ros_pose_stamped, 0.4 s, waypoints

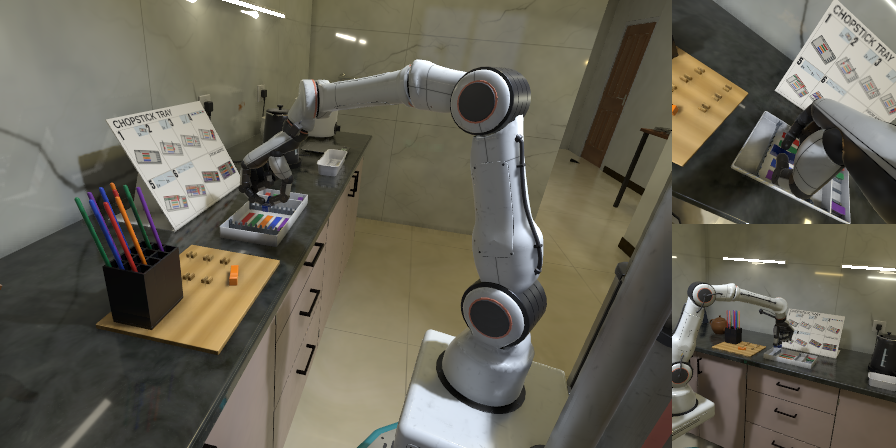R 639 -143 928, -13 3 -99, 98 18 -13, 2, tips 25 49 155, 26 80 157, 10 64 89, -15 60 80, -31 59 73. Base. Camera 162 647 1309, 31 -85 -42, -92 -37 9
pose: {position: {x: 0.6389, y: -0.1426, z: 0.9282}, orientation: {x: -0.641, y: -0.764, z: 0.033, w: 0.059}}
gripper: {position: 0.0018}
thumb: {thumb_x: 0.0246, thumb_y: 0.0492, thumb_z: 0.1550}
index: {index_x: 0.0257, index_y: 0.0803, index_z: 0.1570}
middle: {middle_x: 0.0095, middle_y: 0.0642, middle_z: 0.0894}
ring: {ring_x: -0.0145, ring_y: 0.0604, ring_z: 0.0799}
little: {little_x: -0.0313, little_y: 0.0595, little_z: 0.0725}
base: {forward: 0.0000, left: 0.0000, turn_left: 0.000}

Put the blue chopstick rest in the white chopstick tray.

pose: {position: {x: 0.6722, y: -0.2989, z: 0.9178}, orientation: {x: -0.651, y: -0.756, z: 0.061, w: 0.028}}
gripper: {position: 0.0004}
thumb: {thumb_x: 0.0256, thumb_y: 0.0569, thumb_z: 0.1517}
index: {index_x: 0.0271, index_y: 0.0724, index_z: 0.1530}
middle: {middle_x: 0.0095, middle_y: 0.0643, middle_z: 0.0895}
ring: {ring_x: -0.0148, ring_y: 0.0608, ring_z: 0.0794}
little: {little_x: -0.0305, little_y: 0.0585, little_z: 0.0730}
base: {forward: 0.0001, left: 0.0000, turn_left: 0.000}
